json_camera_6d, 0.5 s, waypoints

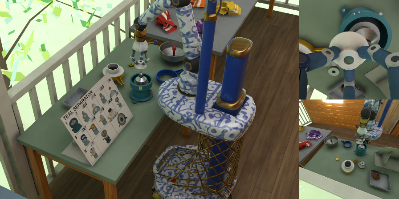R -52 -221 2277, -1 76 65, -19 64 -75, 29, tips 0 -23 146, 20 11 146, -19 11 146. Base. Camera 2242, 1 -77 -64
{"arm": {"position": [-0.052, -0.221, 2.277], "rotation": [0.982, 0.126, -0.140, -0.189, 0.635, -0.749], "gripper": 0.029, "thumb": [0.000, -0.023, 0.146], "index": [0.020, 0.011, 0.146], "middle": [-0.019, 0.011, 0.146]}, "base": [0.000, 0.000, 0.000]}

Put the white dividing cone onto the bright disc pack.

{"arm": {"position": [-0.049, -0.174, 2.266], "rotation": [0.982, 0.121, -0.144, -0.188, 0.629, -0.754], "gripper": 0.014, "thumb": [0.000, -0.009, 0.140], "index": [0.001, 0.001, 0.136], "middle": [-0.002, 0.000, 0.136]}, "base": [0.000, 0.000, 0.000]}
